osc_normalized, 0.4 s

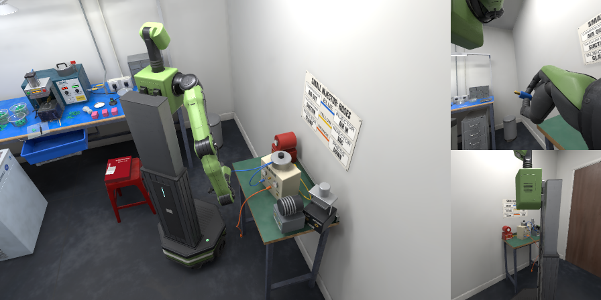R -41 -322 999, 53 74 -42, 74 -16 65, 1, tips 16 35 106, 18 57 109, 6 45 63, -10 43 56. Base. Camera -1040 -930 2131, 67 36 -65, 42 -91 -7

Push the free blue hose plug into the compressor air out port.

[0.087, 0.004, -0.037, 0.051, 0.060, 0.015, 0.99, 0.000, 0.000, 0.000, 0.000, 0.000, 0.000, 0.000, 0.000, 0.000, 0.000, 0.000, 0.000, 0.000, 0.000, 0.000]
